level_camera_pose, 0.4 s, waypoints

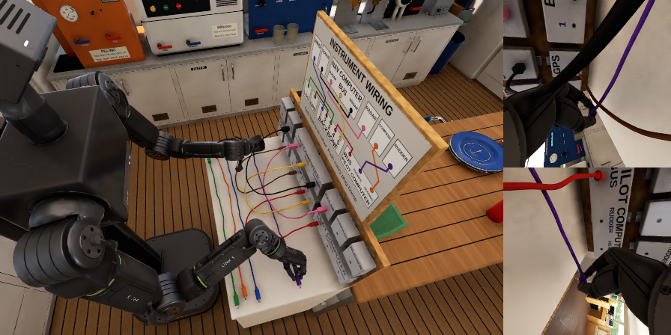R 132 805 159, 16 72 -68, 97 0 23, 1, tips 13 30 104, 13 51 106, 5 37 56, -8 34 50, -17 33 45. L 8 805 679, -13 73 68, -98 1 -20, 0, tips 11 -29 104, 20 -48 106, 6 -37 56, -8 -33 51, -18 -33 45. Base. Camera 1661, -1 82 58, 100 1 0
R533701290516572432597500523001t500500500i500500500m500500500r500500500l500500500 L502701420487573568402501480000t500500500i500500500m500500500r500500500l500500500 B500500500

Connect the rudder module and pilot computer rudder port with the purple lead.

R508693284527572436592500539000t502522491i504478491m500501497r499500498l500500499 L478693413498572569400501496000t504477491i498524488m500499497r500499498l500499498
